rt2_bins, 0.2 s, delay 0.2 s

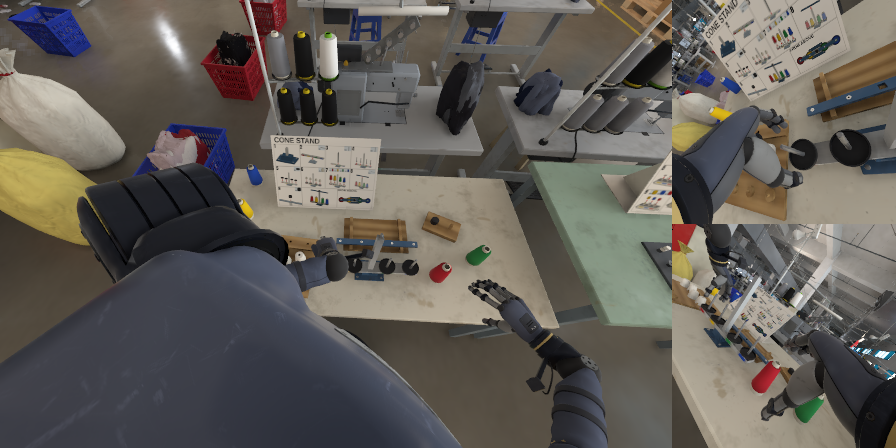R 493 -154 167, 12 59 -80, 20 77 60, 96, tips 15 -12 123, 21 106 124, 4 106 125, -13 107 122, -28 104 102. L 310 278 113, 0 0 -100, -50 -87 0, 75, tips 15 -2 124, 24 -91 125, 6 -91 126, -10 -40 66, -22 -39 59. Base. Head 44 60. Camera 98 47 888, 36 35 -87, 70 -72 0

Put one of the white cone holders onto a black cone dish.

0 128 128 128 128 128 128 0 128 128 128 128 128 128 128 128 128 128 128 128 128 128 128 121 141 132 129 131 119 57 128 128 128 128 128 128 128 128 128 128 128 128 128 128 128 128 128 128 128 128
